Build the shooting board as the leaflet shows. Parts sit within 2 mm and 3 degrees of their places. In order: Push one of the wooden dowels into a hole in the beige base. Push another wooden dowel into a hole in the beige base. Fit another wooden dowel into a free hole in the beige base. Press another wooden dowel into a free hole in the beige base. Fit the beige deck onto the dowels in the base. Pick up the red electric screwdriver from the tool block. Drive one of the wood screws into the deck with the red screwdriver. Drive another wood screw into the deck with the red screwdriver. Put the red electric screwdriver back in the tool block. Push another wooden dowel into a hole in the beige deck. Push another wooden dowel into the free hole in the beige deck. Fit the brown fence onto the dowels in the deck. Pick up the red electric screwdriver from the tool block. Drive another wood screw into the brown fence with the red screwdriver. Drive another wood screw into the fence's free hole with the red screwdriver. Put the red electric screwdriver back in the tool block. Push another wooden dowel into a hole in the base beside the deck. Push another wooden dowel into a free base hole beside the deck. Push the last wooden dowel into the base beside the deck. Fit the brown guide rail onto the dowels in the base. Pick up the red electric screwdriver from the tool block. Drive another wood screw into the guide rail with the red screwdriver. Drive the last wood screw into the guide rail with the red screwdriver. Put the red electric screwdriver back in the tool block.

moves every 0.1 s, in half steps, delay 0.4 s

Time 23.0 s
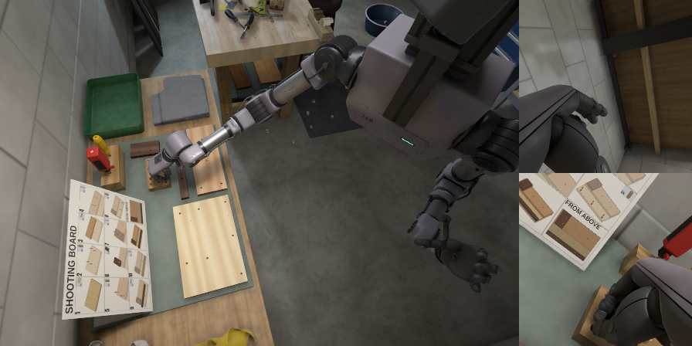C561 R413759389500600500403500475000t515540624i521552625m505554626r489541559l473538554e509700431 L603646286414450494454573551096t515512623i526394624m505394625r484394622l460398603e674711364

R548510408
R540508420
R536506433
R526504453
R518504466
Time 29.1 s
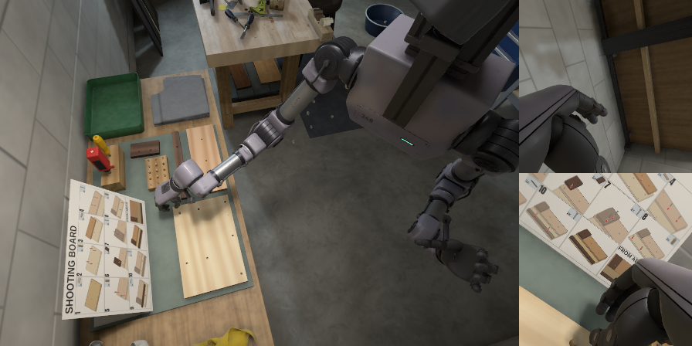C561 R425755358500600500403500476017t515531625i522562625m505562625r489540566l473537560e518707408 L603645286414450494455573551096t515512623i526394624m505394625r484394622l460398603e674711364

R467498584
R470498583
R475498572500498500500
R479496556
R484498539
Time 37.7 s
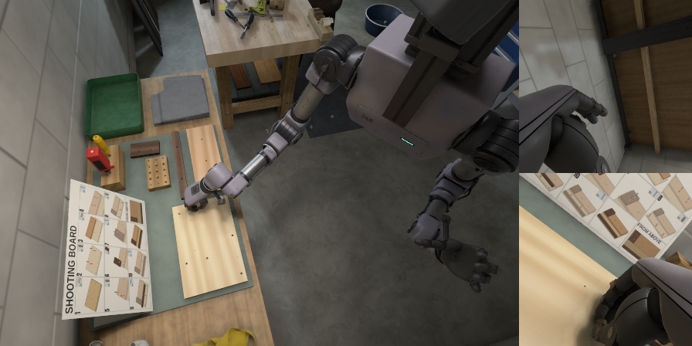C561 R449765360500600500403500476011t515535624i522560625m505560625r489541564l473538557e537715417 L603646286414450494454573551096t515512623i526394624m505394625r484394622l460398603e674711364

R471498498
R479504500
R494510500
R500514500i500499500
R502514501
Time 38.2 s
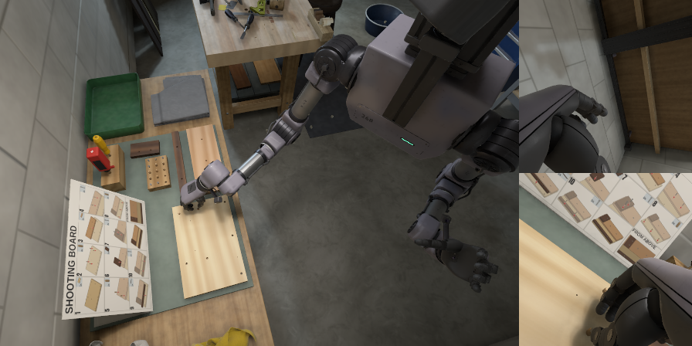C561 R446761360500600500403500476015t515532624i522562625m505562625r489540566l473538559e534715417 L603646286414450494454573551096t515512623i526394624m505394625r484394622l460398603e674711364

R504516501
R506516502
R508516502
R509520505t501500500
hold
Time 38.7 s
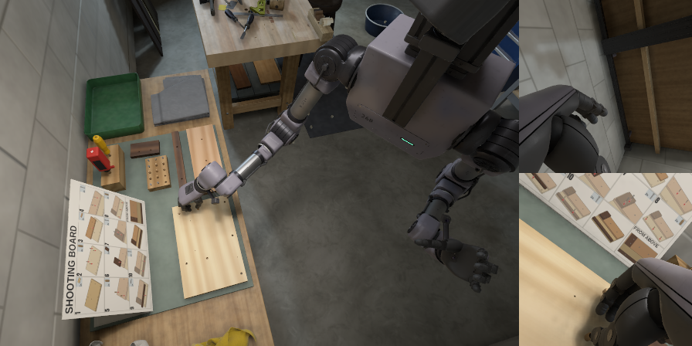C561 R444764360500600500403500476015t515532625i522562625m505562625r489540566l473538559e533714416 L603646286414450494454573551096t515512623i526394624m505394625r484394622l460398603e674711364

Rt503500500
Rt504500500
hold
Rt504500500
hold
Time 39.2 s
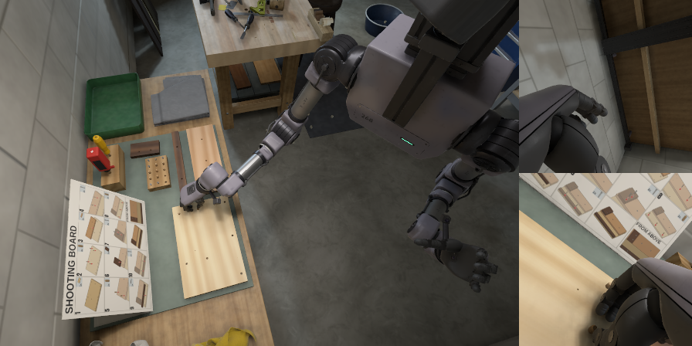C561 R445766361500600500403500476015t513532624i522561625m505562625r489540566l473538559e534714417 L603646287414450494454573552096t515512623i526394624m505394625r484394622l460398603e674711364

Rt504499500i500501500
Rt502503500i500499500m500498500
Rt502508498i500497499m500496498r500500497l500500497
hold
Rt501507498i500497499m500498499r500500497
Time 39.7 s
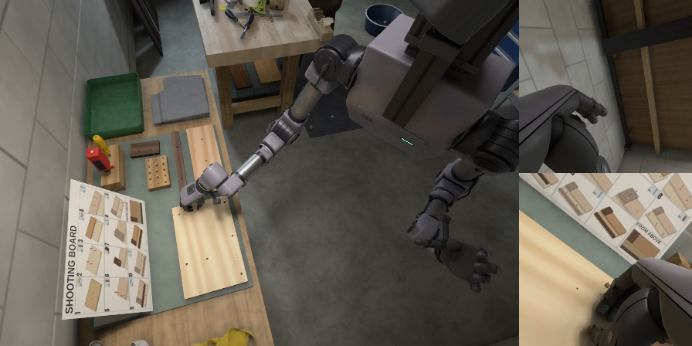C561 R445766361500600500403500476015t514532624i522561625m505562625r489540566l473538559e534714417 L603646287414450494454573552096t515512623i526394624m505394625r484394622l460398603e674711364

Rr500500497l500500498
Rl500500498
Rr500500497l500500498
Rt501502500r500501497l500501498
Rl500501498
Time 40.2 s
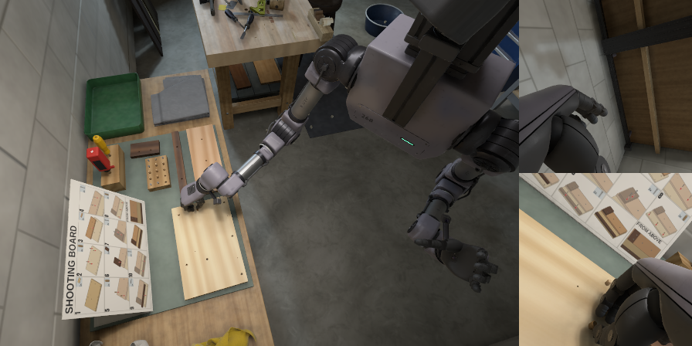C561 R446767361500600500403500476007t514536623i521558624m505558623r489540563l473538556e534715417 L603646286414450494454573551096t515512623i526394624m505394625r484394622l460398603e674711364

Rt501501500i500501500r500501498
R502502501t501499501i500502501m500501501r500501500l500501499
R501498502t501497501m500502501r500500501l500500501
R501488502i500502501r500499503l500500502
R499470502t500495501i500502501m500502501r500498506l500499505
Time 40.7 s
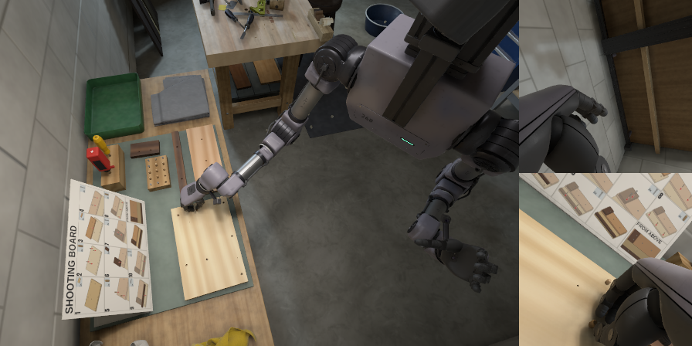C561 R445767361500600500403500476005t515538623i521558624m505558624r488541558l473539553e534715417 L603646286414450494454573551096t515512623i526394624m505394625r484394622l460398603e674711364

R494454505r500499506l500499505
R485452516r500500505l500499504
R487470517r500500503
Rl500500501
hold
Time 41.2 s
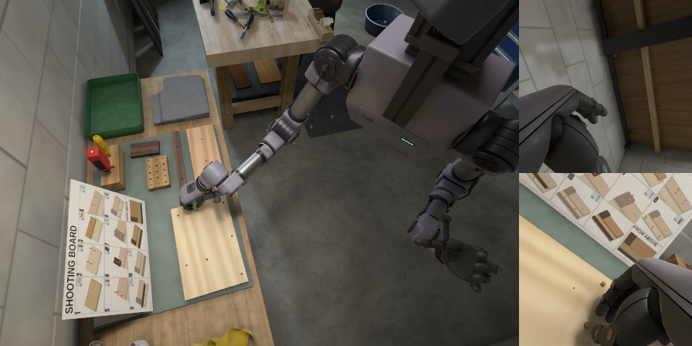C561 R446762361500600500403500476012t515534624i522561625m505561625r489540562l473538556e534714418 L603646286414450494454573551096t515512623i526394624m505394625r484394622l460398603e674711364

hold
R487498515
R472496531
R459492548
R450490558
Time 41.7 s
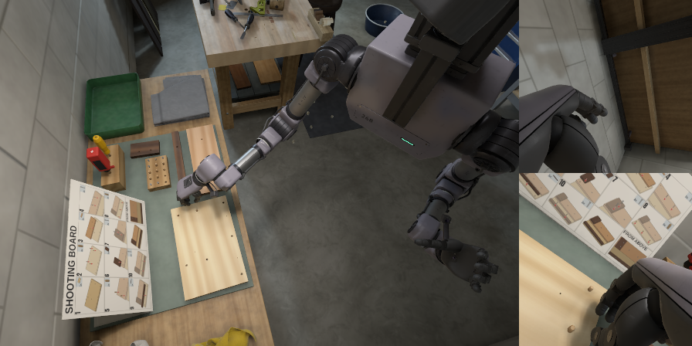C561 R444757364500600500403500476014t515532624i522561626m505561625r489540566l473538559e531713421 L603646286414450494455573551096t515512623i526394624m505394625r484394622l460398603e674711364

R442490569
R440490570
R437490573500498500500
R437488573
R437488571
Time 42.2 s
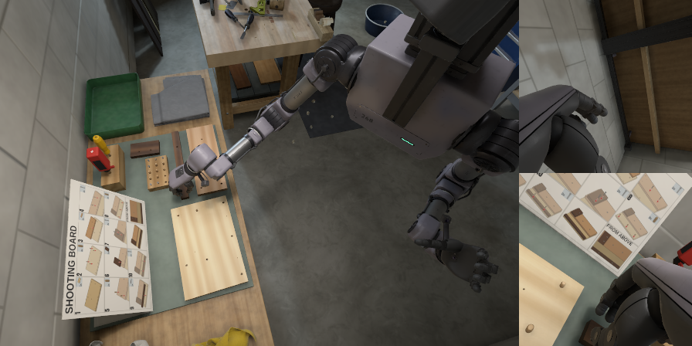C561 R434755375500600500403500476014t515532624i522561626m505561625r489540566l473538559e524710429 L603646286414450494455573551096t515512623i526394624m505394625r484394622l460398603e674711364

R440490568
R450490558
R462492545
R471494533
R481498522
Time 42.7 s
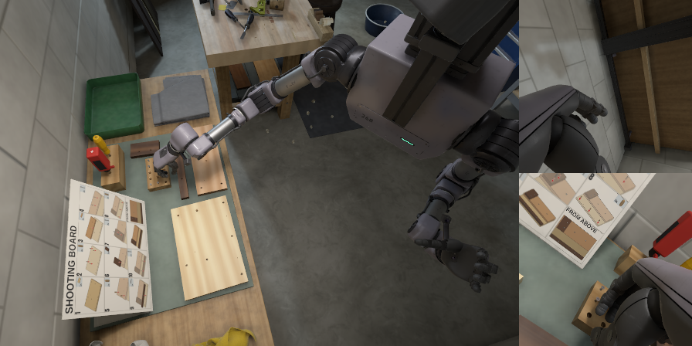C561 R417753394500600500403500475014t515532624i522561626m505561625r489540566l473538559e512699442 L603646286414450494455573551096t515512623i526394624m505394625r484394622l460398603e674711364

R491498510
R497500503
R500500500
hold
hold
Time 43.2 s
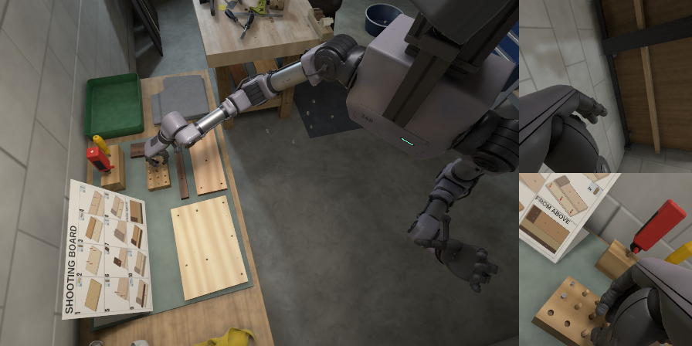C561 R409751404500600500403500475014t515532624i522561626m505561625r489540566l473538559e506693445 L603646286414450494455573551096t515512623i526394624m505394625r484394622l460398603e674711364

R501514498
R501530498
R502540499
R502544501
R500540500
R500530500
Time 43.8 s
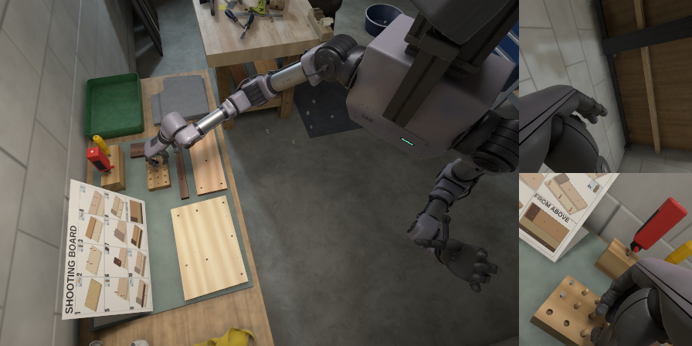C561 R409753404500600500403500475014t515532624i522561626m505561625r489540566l473538559e506693445 L603646286414450494454573551096t515512623i526394624m505394625r484394622l460398603e674711364

R500520500
R500512500
hold
Ri500501500
hold
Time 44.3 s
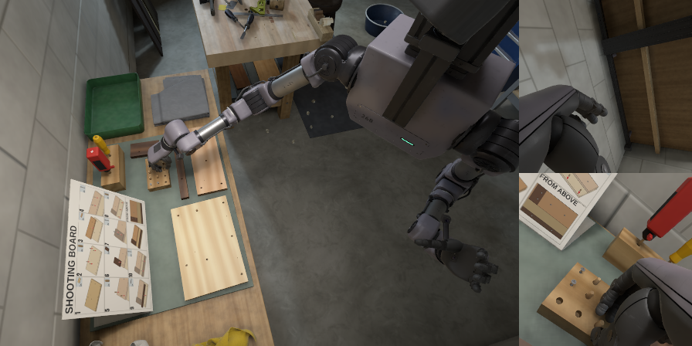C561 R409763404500600500403500475014t515532624i522561626m505561625r489540566l473538559e507697439 L603646286414450494454573551096t515512623i526394624m505394625r484394622l460398603e674711364

hold
hold
Ri500499500m500499500
Rt500504500i500495500m500496500
Rm500495500
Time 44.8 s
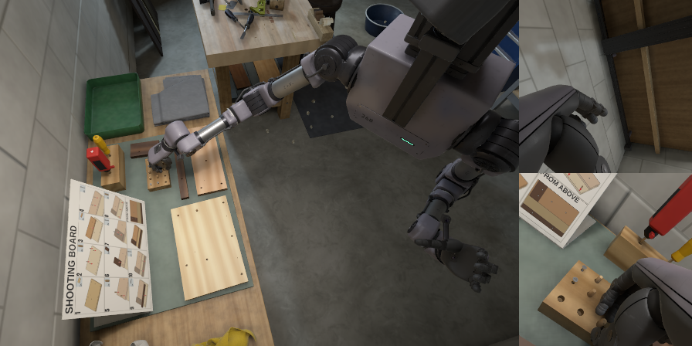C561 R409764404500600500403500475014t515532624i522562625m505561625r489540566l473538559e507697437 L603646286414450494454573551096t515512623i526394624m505394625r484394622l460398603e674711364

Rt500504500i499494500m500495500
Rt500504500i499494500m500495500
Rt500504500i499494500m500495500
Rt500504500m500495500
Rt500502499i500497499m500499499
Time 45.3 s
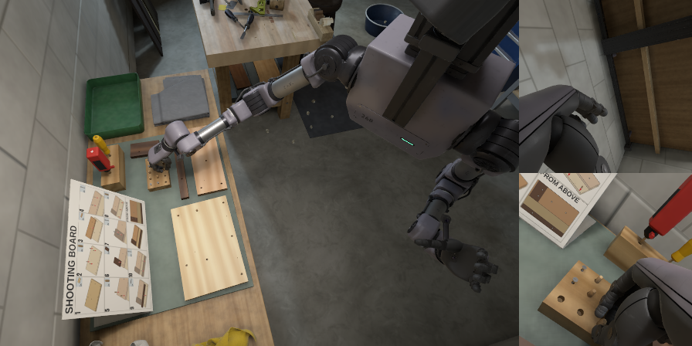C561 R409764404500600500403500475007t515535624i521558626m505557625r489540566l473538559e507697437 L603646286414450494454573551096t515512623i526394624m505394625r484394622l460398603e674711364

Rt501507497i500496498m500498498r500500498l500500498
Rt501509497m500497498r500500497
Ri500496498l500500497
Rt500505499i500497499r500500497
Ri500496499r500500497l500500498
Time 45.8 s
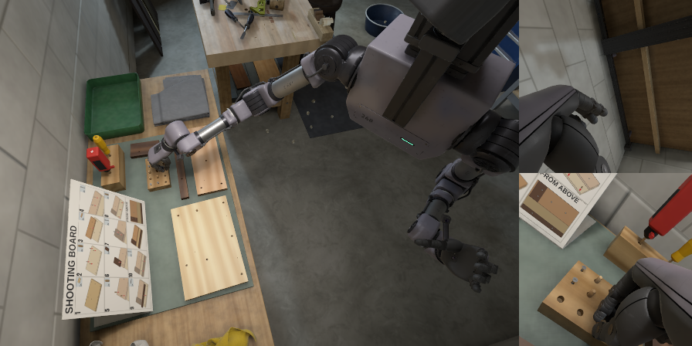C561 R409764404500600500403500475001t515537625i521553626m505553626r489540566l473538559e507697438 L603646286414450494454573551096t515512623i526394624m505394625r484394622l460398603e674711364

R500494500l500500498
R500474500r500500497
R502456492500498500500
R510450474t501506498i500497499r500501498l500501499
R518458451500496500500
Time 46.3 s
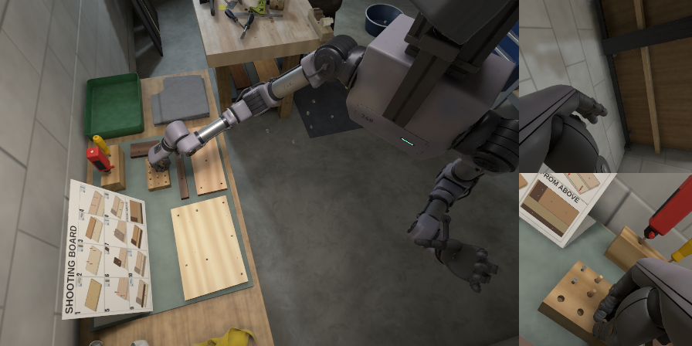C561 R409764404500600500403500475000t515538624i521552626m505553625r489540561l473538556e507697437 L603646286414450494454573551096t515512623i526394624m505394625r484394622l460398603e674711364

R525478430500488500500t501507498r500502499l500501499
R531496415498484499500l500501499
R534502406498484499500
R534502404500484500500
R533502401500484500500t500506498
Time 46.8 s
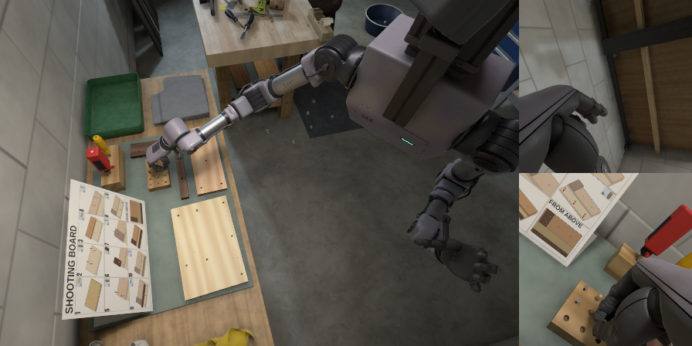C561 R412753396500600500404500472000t515538624i521552626m505553625r488541559l473539554e508696441 L603646286414450494454573551096t515512623i526394624m505394625r484394622l460398603e674711364

R535502402500486500500
R534504404500486500500
R535504402500486500500
R536504400500486500500
R536502400500484500500
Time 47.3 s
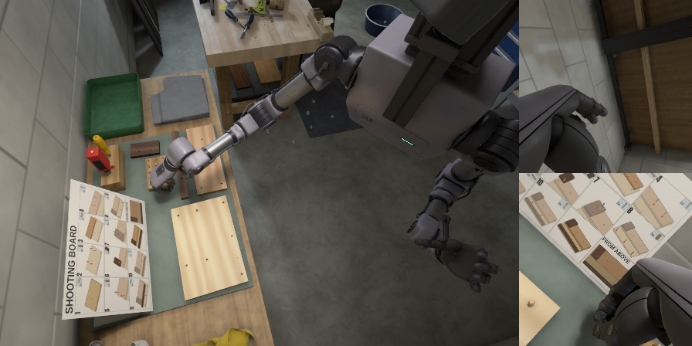C561 R421753371500600500409500458000t515539624i521552626m505553625r488542558l472540553e512703426 L603645286414450494454573551096t515512623i526394624m505394625r484394622l460398603e674711364

R535502402500484500500
R533502403500486500500t501507498m500496498r500500499l500500499
R534502404498486499500
R534502404498486499500
R534504406500486500500
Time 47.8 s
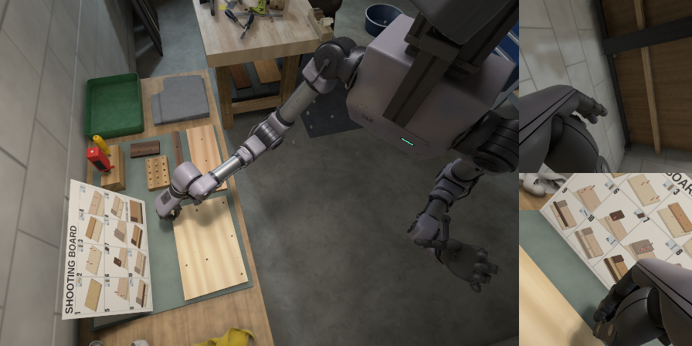C561 R430754344499600500416500446000t515538624i521552626m505553625r488542558l472540553e517707405 L603646286414450494454573551096t515512623i526394624m505394625r484394622l460398603e674711364

R531502409500486500500
R527502422500488500500
R521500442500492500500
R516500461500494500500
R510500474
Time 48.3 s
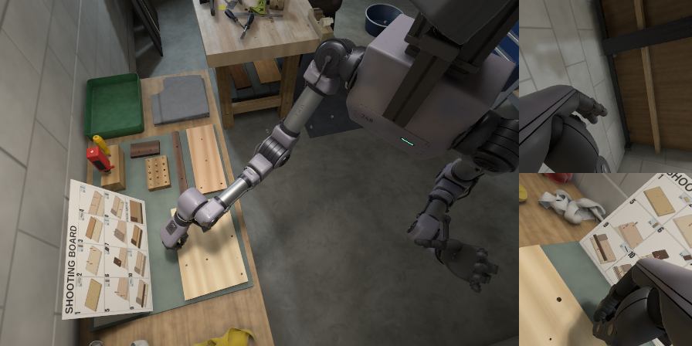C561 R439755318500600500424500435000t515539624i521552626m505553625r488542557l472540552e521703385 L603646286414450494454573551096t515512623i526394624m505394625r484394622l460398603e674711364

R503502488500498500500
hold
hold
hold
R500514500
